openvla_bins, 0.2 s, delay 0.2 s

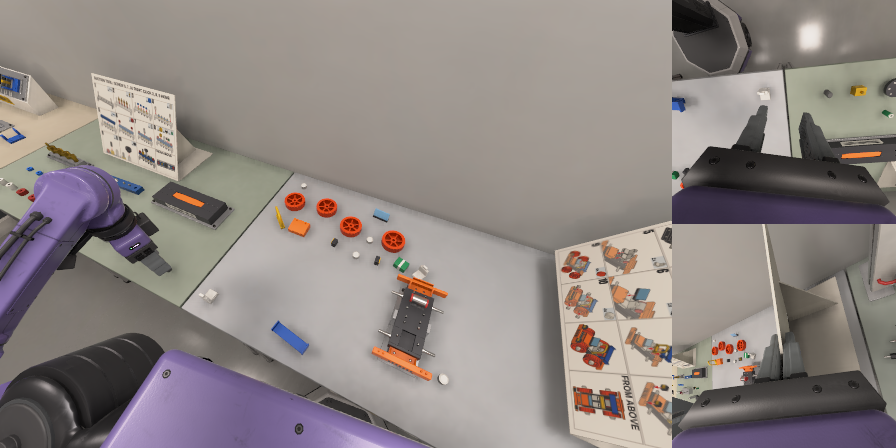R 629 117 360, -10 -15 98, 79 58 17, 7. L -395 81 560, 0 62 79, -76 -52 40, 46. Base. Camera 1522, 0 -62 -79

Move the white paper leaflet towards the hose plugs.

133 139 139 128 128 128 0 128 128 128 128 128 128 124 128 128 128
